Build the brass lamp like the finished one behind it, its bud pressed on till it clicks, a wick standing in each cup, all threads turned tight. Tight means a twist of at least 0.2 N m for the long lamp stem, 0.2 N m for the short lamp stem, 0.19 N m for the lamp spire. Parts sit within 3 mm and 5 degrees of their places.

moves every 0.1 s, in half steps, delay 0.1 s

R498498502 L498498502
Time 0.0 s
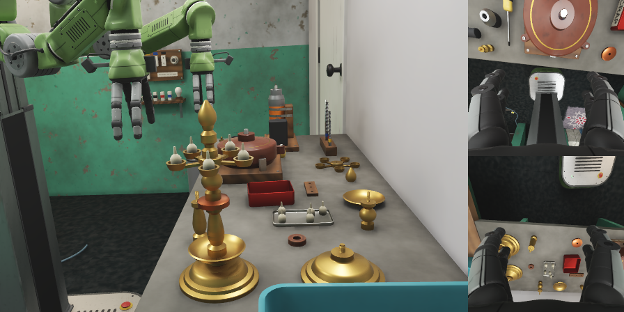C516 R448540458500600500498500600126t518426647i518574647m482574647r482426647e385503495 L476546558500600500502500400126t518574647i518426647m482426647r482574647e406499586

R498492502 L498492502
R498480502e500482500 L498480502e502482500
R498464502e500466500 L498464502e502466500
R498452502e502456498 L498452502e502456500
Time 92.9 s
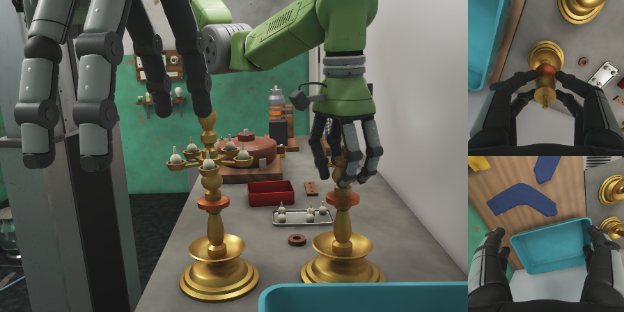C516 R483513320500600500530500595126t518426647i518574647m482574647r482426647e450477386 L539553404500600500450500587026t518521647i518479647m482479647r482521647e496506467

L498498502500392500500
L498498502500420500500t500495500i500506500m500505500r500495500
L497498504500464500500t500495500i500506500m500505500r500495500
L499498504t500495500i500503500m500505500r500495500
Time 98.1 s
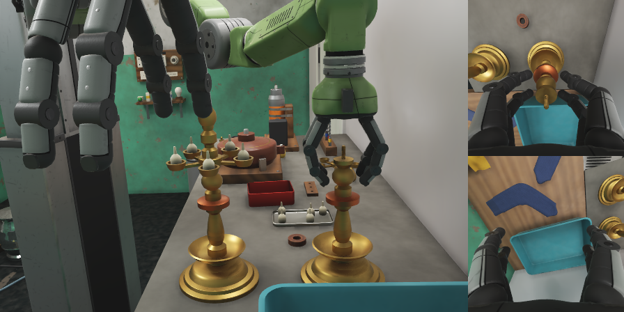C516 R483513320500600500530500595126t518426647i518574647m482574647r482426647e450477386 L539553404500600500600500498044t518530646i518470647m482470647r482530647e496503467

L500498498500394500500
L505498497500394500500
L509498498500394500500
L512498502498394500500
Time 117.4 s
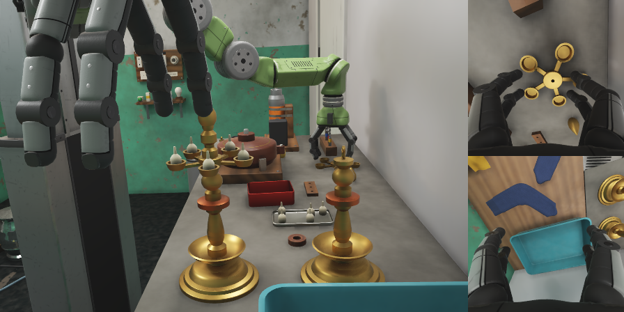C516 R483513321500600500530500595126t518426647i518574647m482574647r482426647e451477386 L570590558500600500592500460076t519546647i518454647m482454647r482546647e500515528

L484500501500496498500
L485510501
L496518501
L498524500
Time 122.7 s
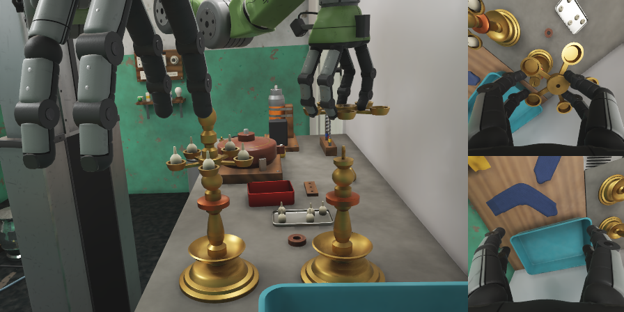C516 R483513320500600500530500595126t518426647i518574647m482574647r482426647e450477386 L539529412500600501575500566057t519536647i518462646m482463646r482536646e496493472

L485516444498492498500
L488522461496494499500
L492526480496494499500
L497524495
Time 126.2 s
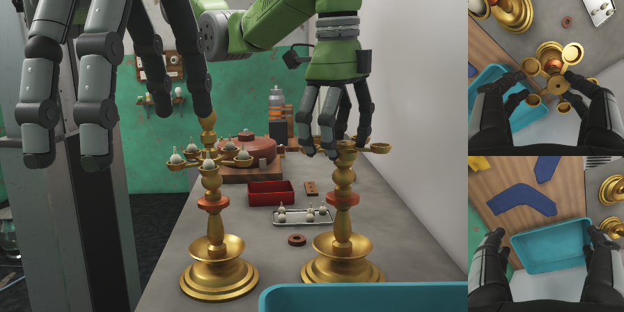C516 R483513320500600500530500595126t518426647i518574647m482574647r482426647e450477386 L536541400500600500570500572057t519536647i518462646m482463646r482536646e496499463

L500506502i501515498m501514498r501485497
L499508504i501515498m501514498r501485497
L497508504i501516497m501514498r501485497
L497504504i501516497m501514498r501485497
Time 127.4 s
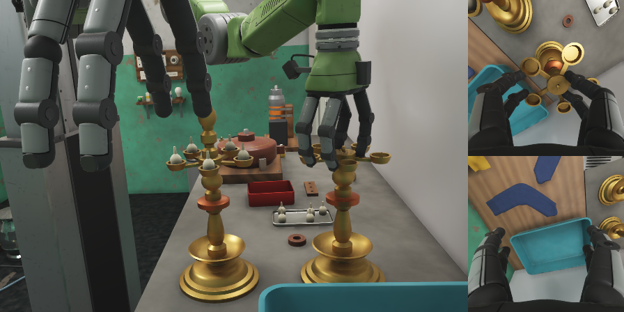C516 R483513320500600500530500595126t518426647i518574647m482574647r482426647e450477386 L536544400500600500570500572060t519537646i518461647m482462646r482537647e495501464

Lt500502500i500498500m500498500r500502500
Lt500503500i500498500m500498500r500502500
Lt500509500i500492500m500492500r500508500
Lt500507500m500492500
Li500495500m500495500r500506500
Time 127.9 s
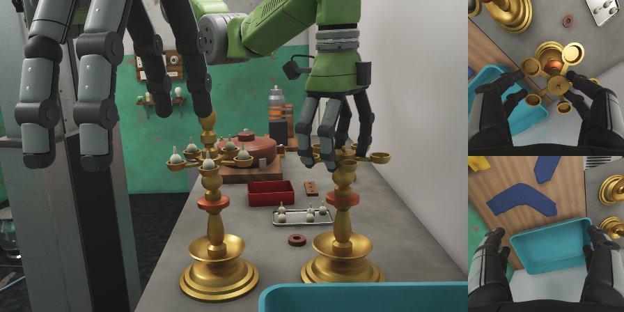C516 R483513320500600500530500595126t518426647i518574647m482574647r482426647e450477386 L536544400500600500570500572067t519541647i518457647m482459646r482540647e495501464

Li500499500
L498486502i500501500
L497466504
L502458519500502500500
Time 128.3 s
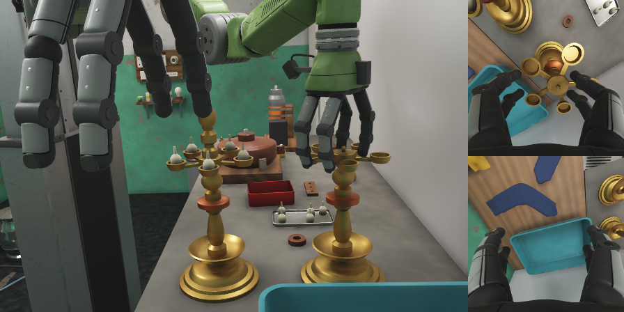C516 R483513320500600500530500595126t518426647i518574647m482574647r482426647e450477386 L536543400500600500570500572077t519546647i518453647m482454647r482546647e495501464

L507462544500504500500i500501500
L512472572500506500500
L518482595500508500500
L521490608502510500500t500494500i500505500m500506500r500495500
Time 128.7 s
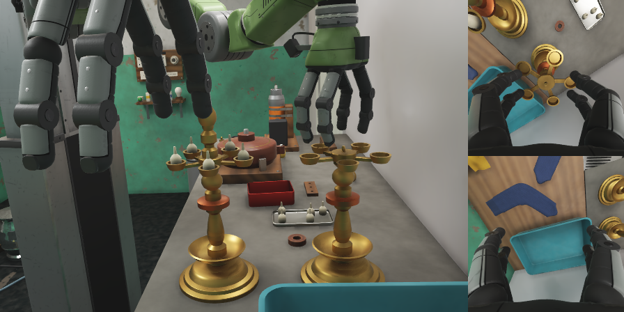C516 R483513320500600500530500595126t518426647i518574647m482574647r482426647e450477386 L537536408501600500572500570076t519546647i518454647m482454647r482546647e495500469

L522496613502512500500t500489500i500511500m500511500r500489500
L522500613502512500500t500488500i500512500m500512500r500488500
L523504611502512500500t500488500i500512500m500512500r500488500
L523506609502514500500t500490500i500512500m500512500r500488500
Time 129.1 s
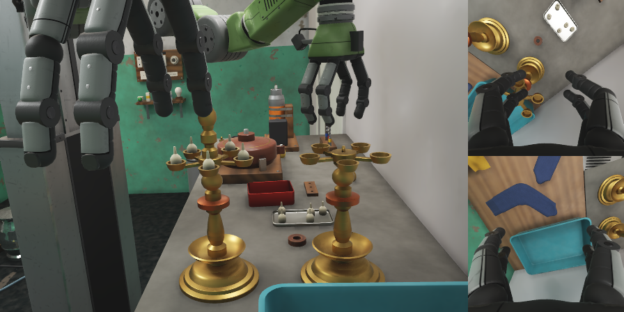C516 R483513321500600500530500595126t518426647i518574647m482574647r482426647e450477386 L543534432501600499577500564058t519536647i518462647m482462647r482538647e492501484

L523508611502514500500t500497499i500505499m500505499r500495499
L522508613502514500500t500499500i500501500m500501500r500498500
L523508611502514500500t499500500i500501500m500501500r500499500
L521510610502514500500t500495500i500507499m500506499r500493499
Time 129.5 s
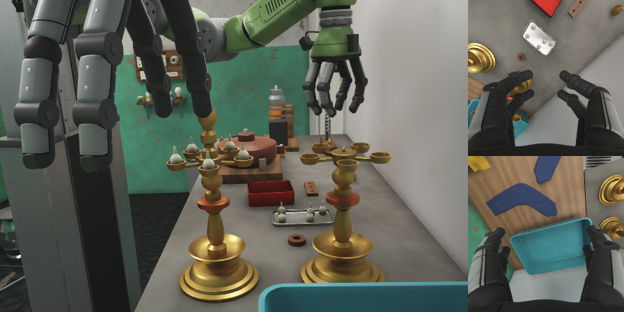C516 R483513320500600500530500595126t518426647i518574647m482574647r482426647e450477386 L548536455500600499583500555042t519529646i518471646m482471646r482529646e488501497

L520510612502516500500t500499500i500502500m500502500r500498500
L518510612502516500500t500498500i500502500m500502500r500497500
L514512611502516500500t500494499i500507499m500507499r500492499
L510512610502516498500t500499500i500500501m500500501r500501500
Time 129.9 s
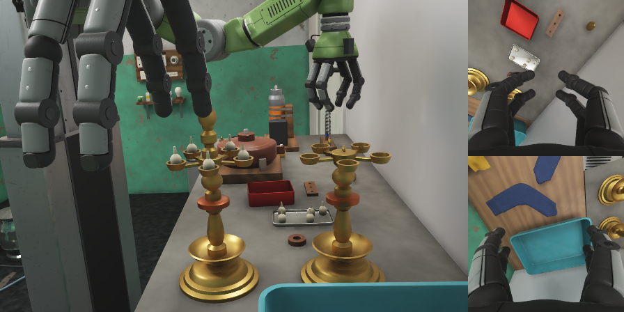C516 R483513321500600500530500595126t518426647i518574647m482574647r482426647e451477386 L553538479500600499589500545037t519527646i518474646m482474646r482526646e485501505

L508512612502516498500r500502500
L504514611502516500500i500497501m500497501
L500514610502516500500
L496516611500516500500
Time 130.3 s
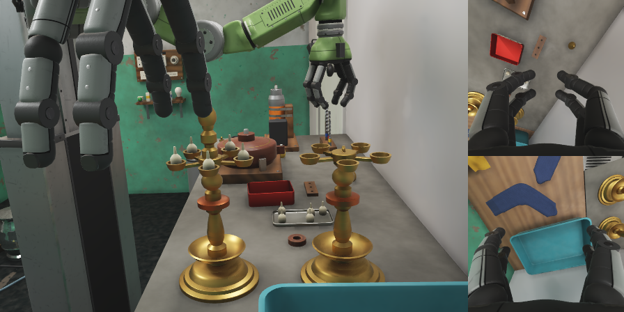C516 R483513321500600500530500595126t518426647i518574647m482574647r482426647e451477386 L555541503500600500594500534035t519525646i518475647m482475647r482525646e482502511

L490516610500516498500
L482518609502516498500
L474518607502516500500
L467520604502518500500
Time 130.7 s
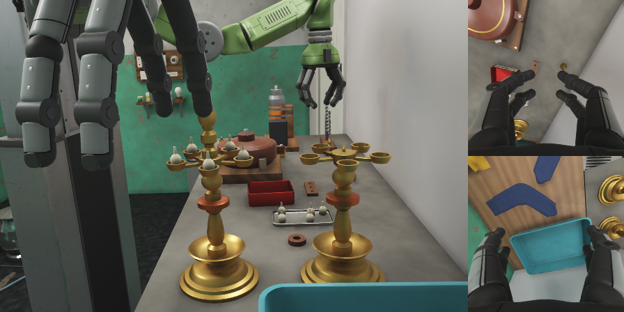C516 R483513321500600500530500595126t518426647i518574647m482574647r482426647e451477386 L553544527500600499598500522035t519526646i518474647m482474647r482526646e480502516

L458522598502518498500
L447524593502516498500
L439524590502514500500
L432524586502514500500
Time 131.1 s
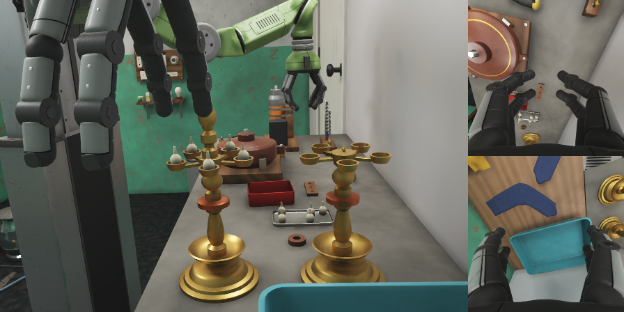C516 R483513321500600500530500595126t518426647i518574647m482574647r482426647e451477386 L545549549501600499600499509035t519526646i518474647m482474647r482526646e476503518

L430524582502516500500
L429524580502516500500
L427524579502514500500
L423524576502514502500
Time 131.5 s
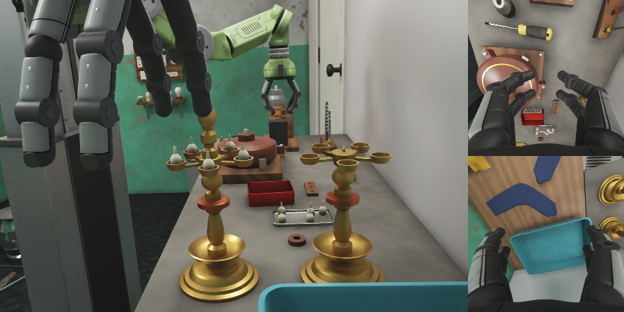C516 R483513321500600500530500595126t518426647i518574647m482574647r482426647e451477385 L530555567501600499600499497035t519526646i518474647m482474647r482526646e471504519

L420524574502514502500
L418524573502514500500
L414522570502514500500
L413522566502512500500
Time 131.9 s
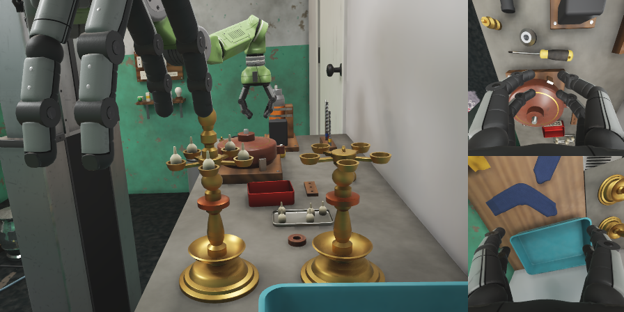C516 R483513321500600500530500595126t518426647i518574647m482574647r482426647e451477385 L513560583501600499599499487035t519526646i518474647m482474647r482526646e469504521

L414524564502512500500
L416530561502510502500
L419534559502510502500
L430540551502508500500
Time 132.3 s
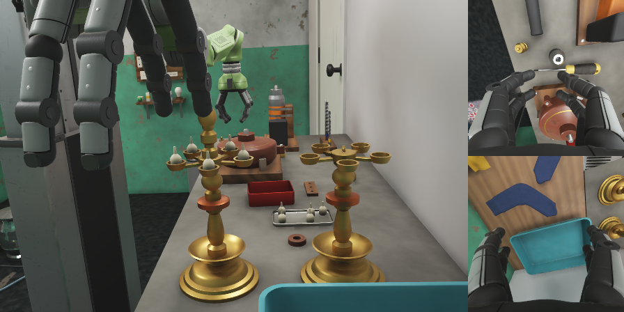C516 R483513321500600500530500595126t518426647i518574647m482574647r482426647e451477385 L495566597501600500598499478035t519526646i518474647m482474647r482526646e468505525

L447544538502506500500
L466542526502506502500
L483536515
L493526505502502500500
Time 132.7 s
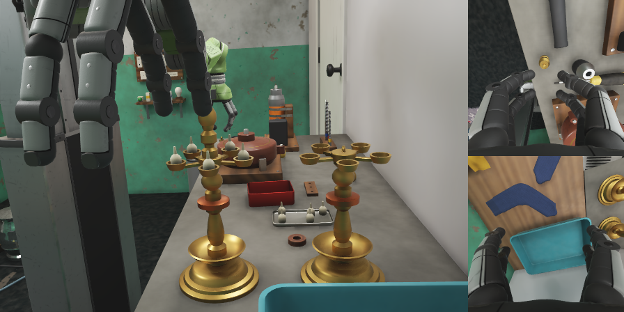C516 R483513321500600500530500595126t518426647i518574647m482574647r482426647e451477385 L483575606501600500596499472035t519526646i518474647m482474647r482526646e468507531

L498516502
L500508500500500500500
hold
hold
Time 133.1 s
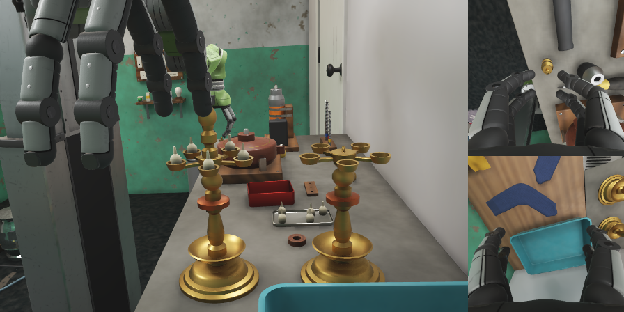C516 R483513321500600500530500595126t518426647i518574647m482574647r482426647e451477385 L482579607500600500596500471035t519526646i518474647m482474647r482526646e468508532

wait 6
L498500500
L498502498
hold
hold
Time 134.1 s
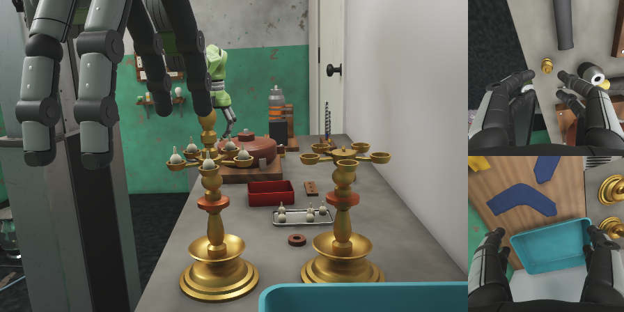C516 R483513321500600500530500595126t518426647i518574647m482574647r482426647e451477385 L482579606500600500596500472035t519526646i518474647m482474647r482526646e468508532

hold
L500518500
L502536502
L502538502
L502530502
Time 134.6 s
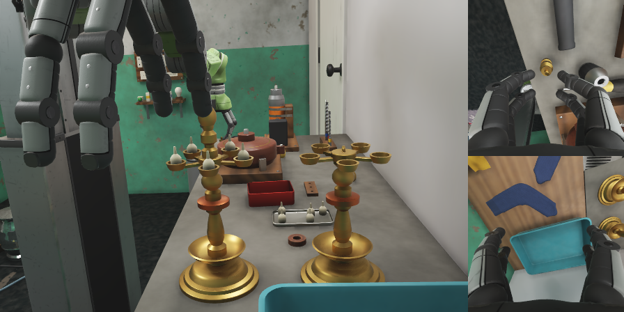C516 R483513321500600500530500595126t518426647i518574647m482574647r482426647e451477385 L482583606500600500596500472035t519526646i518474647m482474647r482526646e468509532

L500526500
L498522500
L498514500
hold
